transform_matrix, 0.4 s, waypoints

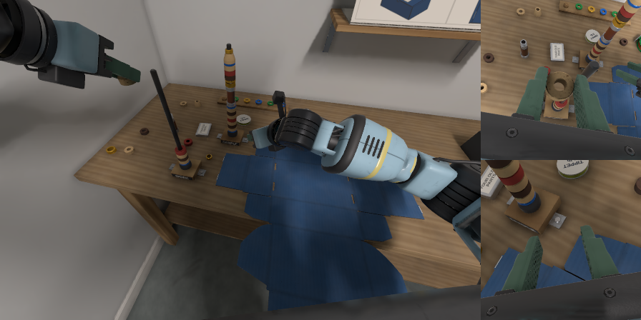R 637 -106 878, 72 25 -65, 33 -94 1, 43. L 565 167 1111, 71 -30 -64, -39 -92 0, 29. Base. Head -6 49. Camera 208 -8 1258, 66 -7 -75, -10 -99 0
right matrix: 0.611 0.335 0.717 0.637 0.224 -0.942 0.249 -0.106 0.759 0.008 -0.651 0.878; gripper: 0.043
left matrix: 0.592 -0.389 0.706 0.565 -0.250 -0.921 -0.298 0.167 0.766 0.000 -0.642 1.111; gripper: 0.029
base: 0.000 0.000 0.000
head: -0.101 0.851

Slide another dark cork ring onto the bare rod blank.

right matrix: 0.646 0.042 0.762 0.708 0.036 -0.999 0.025 -0.168 0.763 0.012 -0.647 0.868
left matrix: 0.594 -0.380 0.709 0.543 -0.244 -0.925 -0.292 0.135 0.767 0.000 -0.642 1.138; gripper: 0.025
head: -0.101 0.849
